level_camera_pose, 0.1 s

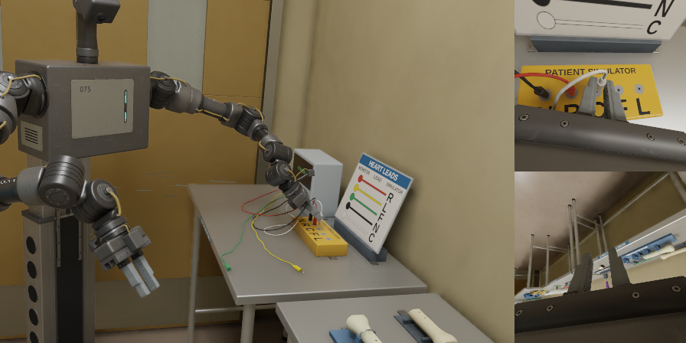R -181 514 931, 60 76 -24, 38 0 93, 24. L 266 591 1669, 74 67 0, 0 0 -100, 12. Base. Camera 688, 2 26 97, 100 -9 0
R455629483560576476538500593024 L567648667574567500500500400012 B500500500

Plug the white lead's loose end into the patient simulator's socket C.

L566651667574567500500500400000
